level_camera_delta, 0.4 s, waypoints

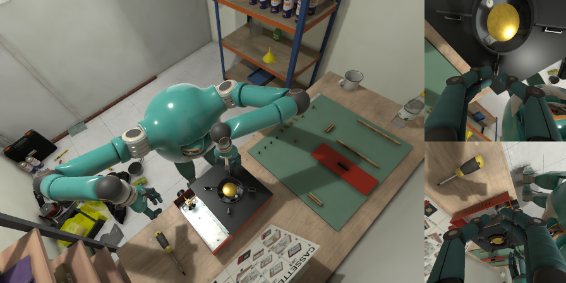R -305 771 241, 25 96 7, -33 2 95, 17, tips 0 -18 145, 12 17 147, -12 16 146. L -36 829 420, 6 100 -1, -100 6 0, 11, tips 0 15 145, 12 -14 147, -12 -14 146. Base. Camera 972, -11 83 54, 99 13 0

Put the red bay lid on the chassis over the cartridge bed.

R500500500500500500501t500500500i500501500m500501500 L642490504500477502513t500507500i500493500m500493500 B500500500
